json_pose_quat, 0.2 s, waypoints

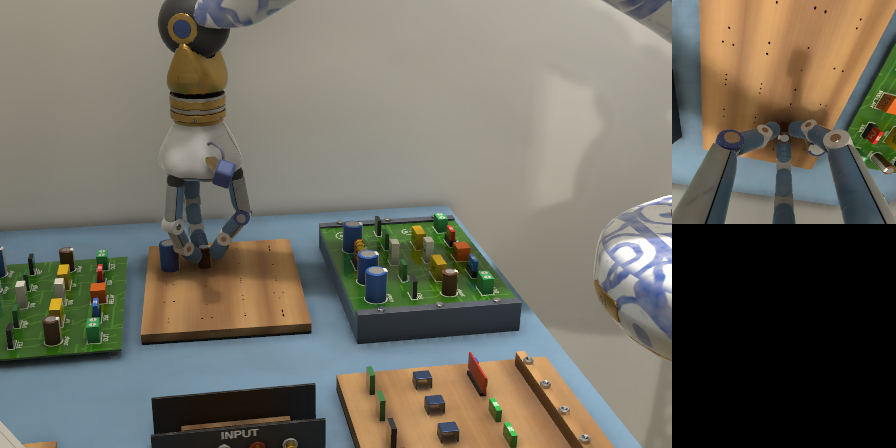R 644 -115 38, 1 0 -100, 98 -22 1, 14, tips 0 -14 147, 13 7 147, -14 8 146. Base. Camera 604 848 455, -11 -92 -38, -99 11 1
{"arm": {"position": [0.644, -0.115, 0.038], "rotation": [0.002, 0.781, 0.625, 0.005], "gripper": 0.014, "thumb": [0.000, -0.014, 0.147], "index": [0.013, 0.007, 0.147], "middle": [-0.014, 0.008, 0.146]}, "base": [0.000, 0.000, 0.000]}

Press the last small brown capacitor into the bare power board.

{"arm": {"gripper": 0.000, "thumb": [0.000, -0.010, 0.145], "index": [0.009, 0.005, 0.145], "middle": [-0.010, 0.006, 0.144]}}
